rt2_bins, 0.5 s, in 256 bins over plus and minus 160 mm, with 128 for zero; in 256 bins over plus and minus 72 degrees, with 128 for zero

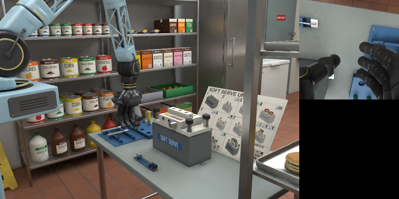R 594 23 114, 0 -1 -100, 11 99 -1, 34, tips 0 -30 176, 30 27 178, 0 28 178, -30 27 178. Base. Camera -203 -892 527, 69 68 -23, 70 -72 -3

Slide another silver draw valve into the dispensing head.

0 145 225 106 128 128 127 198 128 128 128 128 128 128 128 128 128 128 128 128 128 128 128
